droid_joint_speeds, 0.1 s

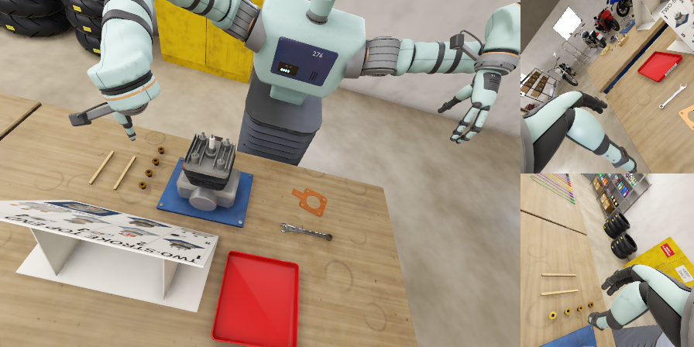R joints 123 60 -123 71 -119 140 -75, 522 -372 258, 0 0 -100, -76 -65 0, 41, tips 13 13 104, 20 66 105, 5 66 105. L joints 136 112 -89 127 -111 101 -167, 391 329 397, 0 0 -100, -100 0 0, 81, tips 13 10 103, 18 -89 104, 3 -90 105. Torso joints 210. Base. Camera 868 -106 665, -60 8 -79, -14 97 20

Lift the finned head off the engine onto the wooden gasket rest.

[0.41, 0.26, 0.13, 1.14, -0.27, -0.75, -0.47, 0.50, 0.000, 0.000, 0.000, 0.000, 0.000, 0.000, 0.000, 0.000, 0.000, 0.00, 0.00, 0.00, -0.01, 0.00, -0.01, 0.00, 0.00, 0.000, 0.000, 0.000, 0.000, 0.000, 0.000, 0.000, 0.000, 0.000, 0.000, 0.000, 0.000, 0.00]
